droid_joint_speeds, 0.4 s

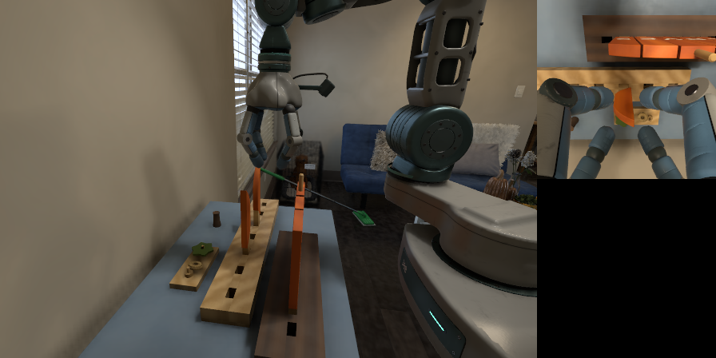R joints 68 -71 -6 115 -1 71 -38, 416 -135 268, 1 1 -100, 74 67 1, 44, tips 0 -32 157, 32 0 157, 0 31 157, -32 0 157. Torso joints 589. Base. Camera 374 371 405, 9 -94 -34, -100 -10 1

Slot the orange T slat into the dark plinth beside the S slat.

[0.13, 0.51, 0.49, -0.38, -0.01, -0.09, -0.63, 0.73, 0.000, 0.000, 0.000, 0.000, 0.000, 0.000, 0.000, 0.000, 0.000, 0.000, 0.000, 0.000, 0.000, 0.000, 0.000, 0.000]
